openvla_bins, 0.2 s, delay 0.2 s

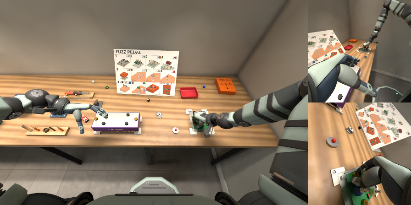R 243 125 682, 0 62 79, -50 -68 54, 9, tips 13 25 105, 13 56 106, 6 37 62, -8 35 55. L -239 84 468, 51 84 17, -74 53 -41, 81, tips 13 10 103, 18 -89 104, 3 -89 105, -11 -90 102. Base. Head 0 52. Camera 644, 0 -62 -78

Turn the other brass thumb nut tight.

128 128 128 128 128 128 1 126 132 128 130 125 128 128 128 128 128 128 128 128 128 128 128 128 128 255 128 128 128 128 128 128 128 128 128 128 128 128 128 128 128 128 128
